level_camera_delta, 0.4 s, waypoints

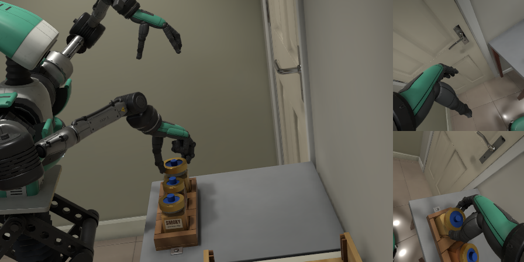R -145 612 1397, -1 100 1, 78 0 62, 59, tips 15 10 124, 24 84 125, 6 84 125, -10 43 56, -22 42 51. L -172 403 1748, 0 100 0, -100 0 -8, 96, tips 15 12 123, 21 -106 124, 4 -106 125, -13 -107 122, -28 -104 102. Base. Camera 1623, -5 36 93, 99 14 0

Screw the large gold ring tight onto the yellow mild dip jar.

R499501499499599500485t500518498i499492500m500491498r500500500l500500500 L501500500
